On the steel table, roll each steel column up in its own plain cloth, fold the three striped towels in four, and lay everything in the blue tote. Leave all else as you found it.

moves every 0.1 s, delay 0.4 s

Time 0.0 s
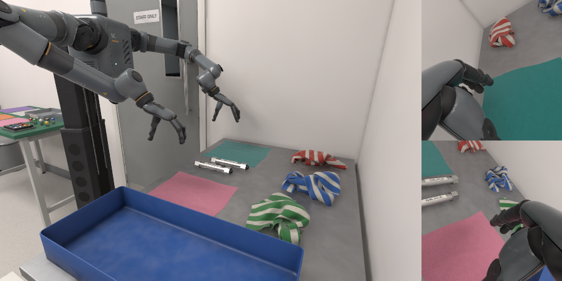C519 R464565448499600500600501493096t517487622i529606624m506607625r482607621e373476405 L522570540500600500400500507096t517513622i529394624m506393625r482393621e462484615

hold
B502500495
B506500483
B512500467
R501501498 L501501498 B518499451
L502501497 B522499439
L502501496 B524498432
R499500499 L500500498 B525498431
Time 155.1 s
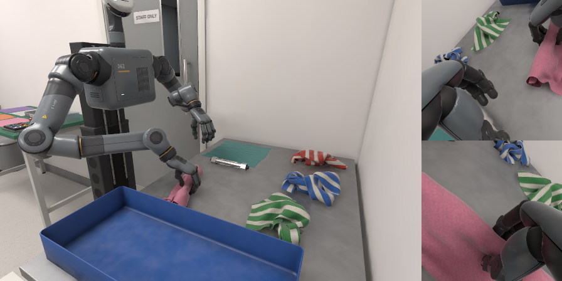C519 R481611440500600501599500488008t517538621i525562623m506561623r486563621e370559421 L491582500500600499433500575049t516487623i527421624m506420625r484420621e466560604

Rt505524489
Ri499482494m500494498
hold
R500498501t505525489
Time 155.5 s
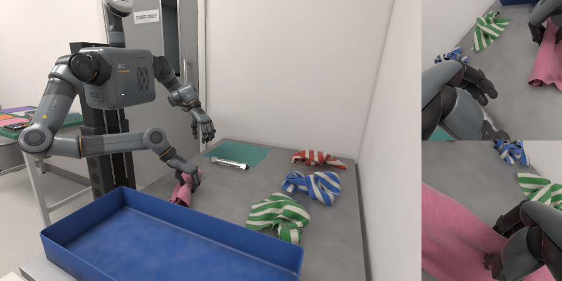C519 R481611440500600501599500488003t516540620i525562623m506559623r486561620e370559421 L491582500500600499433500575049t516487623i527421624m506420625r484420621e466560604

R499494501t505525488i498481493
R499489501
R500487500m500494497
R500486500
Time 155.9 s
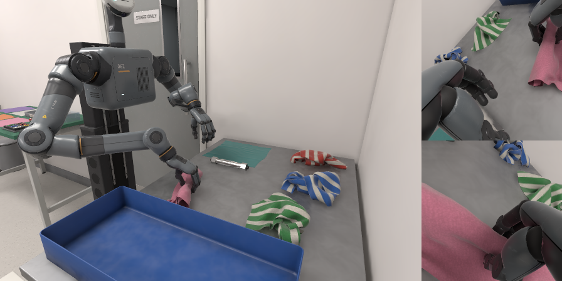C519 R481611440500600501599500488003t516540620i525562623m506559623r486561620e370559421 L491582500500600499433500575049t516487623i527421624m506420625r484420621e466560604

R500486500
R500487500
R499487500
R499487500
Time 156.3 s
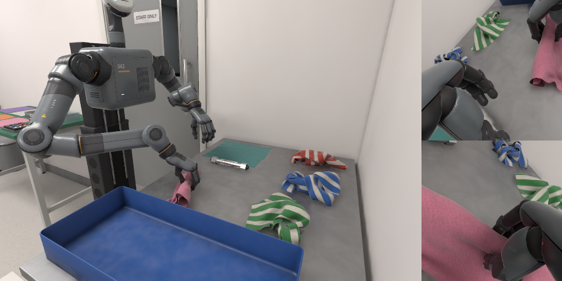C519 R481608440500600501599500488003t516540620i525562624m506559623r486561620e370559421 L491582500500600499433500575049t516487623i527421624m506420625r484420621e466560604

R500488500
R500489501
R499492500
hold
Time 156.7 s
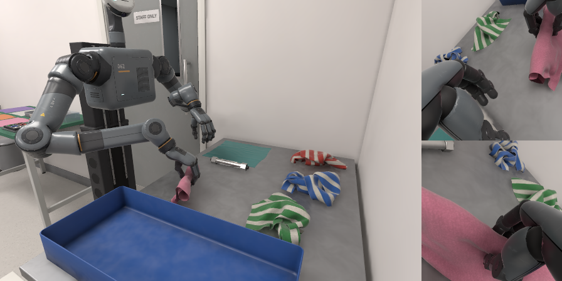C519 R481603440500600501599500488003t516540620i525562624m506559623r486561620e370557419 L491582500500600499433500575049t516487623i527421624m506420625r484420621e466560604

R500498500
hold
hold
hold
